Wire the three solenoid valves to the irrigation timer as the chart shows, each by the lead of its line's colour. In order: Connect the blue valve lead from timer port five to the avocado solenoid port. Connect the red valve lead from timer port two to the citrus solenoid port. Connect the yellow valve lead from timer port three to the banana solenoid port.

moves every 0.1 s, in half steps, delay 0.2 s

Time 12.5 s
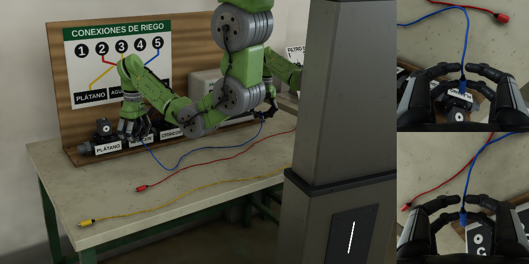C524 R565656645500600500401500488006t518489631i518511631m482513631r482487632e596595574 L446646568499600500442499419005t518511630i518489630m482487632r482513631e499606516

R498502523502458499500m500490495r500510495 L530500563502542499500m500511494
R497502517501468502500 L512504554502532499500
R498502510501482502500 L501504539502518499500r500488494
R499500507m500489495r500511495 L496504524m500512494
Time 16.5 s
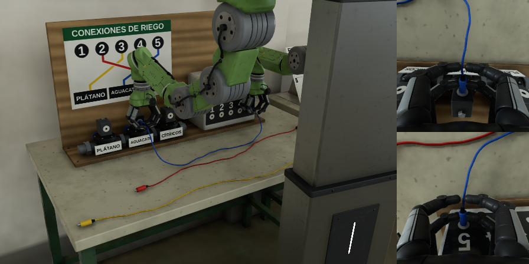C524 R559658661500600500413500451005t518489631i518510631m482512631r482488631e589580592 L449647595500600499415500448005t518511630i518489631m482488631r482512631e493599535

Rm500480487r500520487 L497494508
hold
R496494506 L497494508
R499494503r500521487 L500496504m500521486r500479486
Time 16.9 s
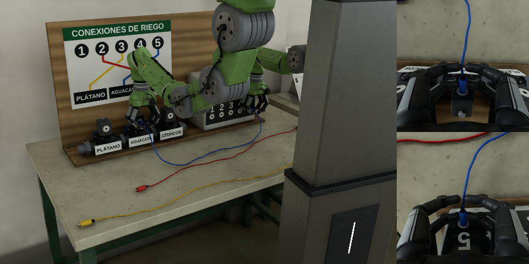C524 R558658661500600500413500451005t518489631i518511631m482512631r482488631e589580592 L448647595500600499415500448005t518511630i518489631m482488631r482512631e493599535

R502494499 L502496499r500478486
R505496496m500479486 L505496496
R505496496 L506496493
Ri500500499r500521486
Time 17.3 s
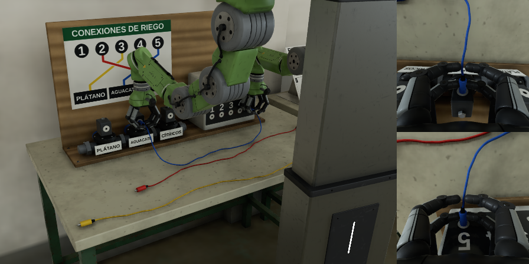C524 R559658661500600500413500451005t518489631i518511631m482512631r482488631e589581591 L449647595500600500415500448005t518511630i518489631m482488631r482512631e493599534

L505496496r500478485
Rr500522486
Lm500522486r500477485
Rt500494500i500506500m500484487r500516488 L503498496t500506500i500494499m500516487r500483486
R502498499t500489500i500513500m500491489r500509489 L502500499t500511500i500489500m500509489r500490488
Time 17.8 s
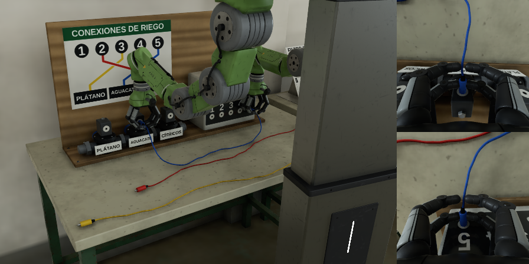C524 R559658661500600500413500451006t518489631i518511630m482512631r482488631e590583590 L449647595500600500415500447005t518511630i518489631m482488631r482512631e494599534

R501500502m500492489r500507489 L501500502t500510501m500507489r500492489
Ri500507501m500494491r500505491 Lt500506500i500493500m500506491r500493491
Rm500495494r500504494 Lm500504494r500494494
Rm500497495r500503496 Lm500503496r500496496
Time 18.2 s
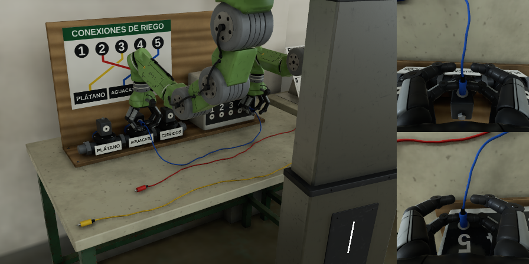C524 R559659661500600499413500451027t518479631i518522630m482513627r482487626e589582591 L449648595501600499415500448025t518521631i518480631m482487626r482513627e494599534

Ri500499500m500498497r500501498 Lm500502498r500497497
Rm500499499r500499500 Lm500500499r500499498
R503492496m500500501r500498502 L505490496m500499501r500500499
R506480493m500502502r500497503e503494496 L506476493m500497502r500502501e499500503
